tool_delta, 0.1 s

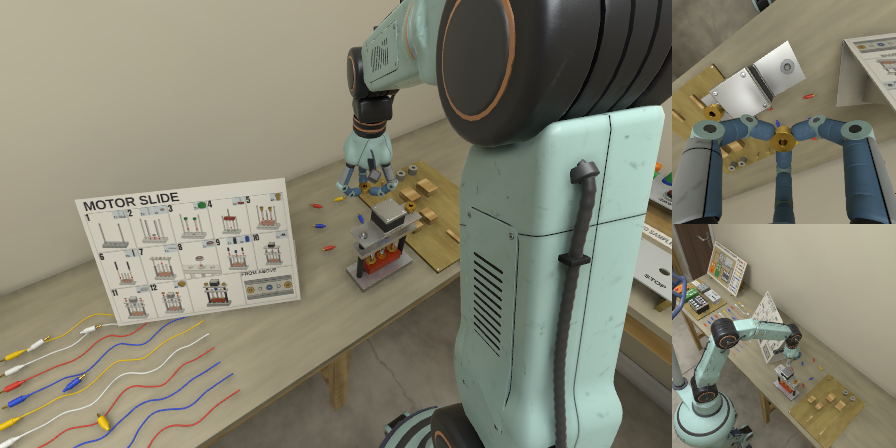R 60 460 510, 0 100 0, -89 0 45, 19, tips 0 -19 131, 15 8 131, -14 8 132. Base. Camera 696, 0 74 67, 100 0 0

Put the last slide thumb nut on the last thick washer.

R538482496501501500485t500508495i488493492m512494491
